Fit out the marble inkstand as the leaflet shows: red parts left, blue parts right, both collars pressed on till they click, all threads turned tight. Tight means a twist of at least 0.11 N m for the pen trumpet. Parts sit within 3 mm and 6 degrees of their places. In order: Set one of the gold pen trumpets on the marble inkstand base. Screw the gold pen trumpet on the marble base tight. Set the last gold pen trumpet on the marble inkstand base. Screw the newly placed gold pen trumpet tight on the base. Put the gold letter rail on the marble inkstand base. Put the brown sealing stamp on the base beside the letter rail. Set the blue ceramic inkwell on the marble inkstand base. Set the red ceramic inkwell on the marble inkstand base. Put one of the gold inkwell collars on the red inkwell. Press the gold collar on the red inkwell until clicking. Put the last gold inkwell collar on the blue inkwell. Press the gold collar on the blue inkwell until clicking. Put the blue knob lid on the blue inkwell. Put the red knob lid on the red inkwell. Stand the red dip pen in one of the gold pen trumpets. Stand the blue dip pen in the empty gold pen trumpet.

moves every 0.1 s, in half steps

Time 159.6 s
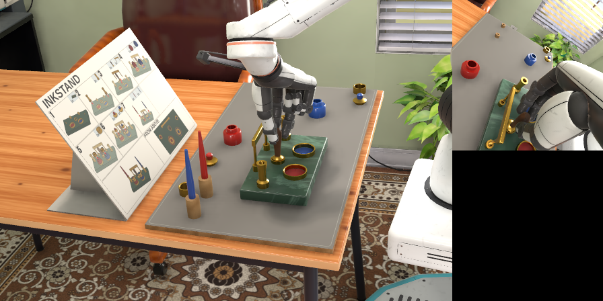C530 R516664554498600501548500588011t521549676i534582678m509581678r486561579l469560572e601563530

Rt501500500i500501500m500499500
Rt500499500m500501500
Rt500499500i500502500m500502500
Rt500498500i500502500m500503500
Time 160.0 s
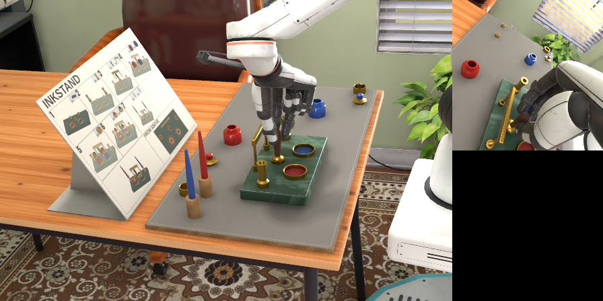C530 R516664554498600501548500588015t521547676i534584678m509583678r486561579l469560572e601563530

Rt500498500i500503500m500503500
Rt500492500i500509500m500511500r500498505l501497503
R501500502t500487500i500514500m500515500l500498504
R501486502t500483500i500517500m500518500r500496506l501497508
